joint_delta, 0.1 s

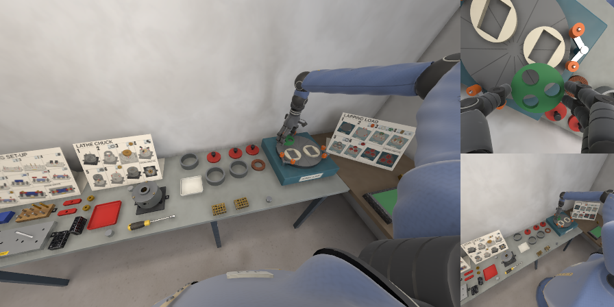R joints 102 54 -120 85 -70 8 3, 808 -541 196, 0 0 -100, -46 89 0, 98, tips 0 -61 177, 15 60 178, -15 60 178. Torso joints 836. Base. Head -12 46. Camera 136 -26 848, 68 -14 -72, -21 -98 0

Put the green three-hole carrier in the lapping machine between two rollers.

R494491487427504523445486t500508500i500493500m500494500 T502 B500500500 E501500
